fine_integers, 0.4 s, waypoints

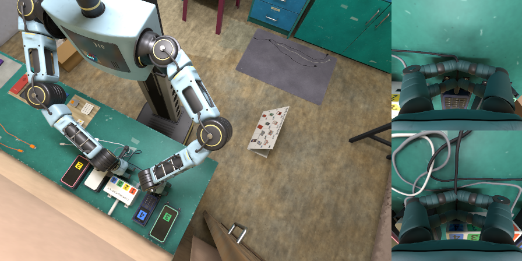R 424 110 816, 0 0 -100, 9 100 0, 0, tips 19 -4 109, 19 6 109, -19 4 105, -19 -6 106. L 432 292 814, 3 0 -100, 3 100 0, 0, tips 19 5 108, 19 -6 108, -19 -6 107, -19 8 108. Base. Camera 424 477 1774, -30 -13 -95, -38 93 -1
42422,11032,81612,1404,31343,-3,0,1857,-407,10885,1857,556,10883,-1857,395,10548,-1857,-566,10618,43161,29223,81445,450,31095,-15,0,1856,499,10790,1857,-557,10794,-1857,-628,10725,-1857,842,10836,0,0,0

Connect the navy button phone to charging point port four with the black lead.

42447,11035,81529,1389,31361,-10,2163,1857,-2169,10866,1857,2158,10864,-1857,2171,10848,-1857,-2170,10900,43247,29170,81455,442,31115,-29,2158,1856,2064,10952,1857,-2249,10953,-1857,-2177,10933,-1857,2172,10933,0,0,0
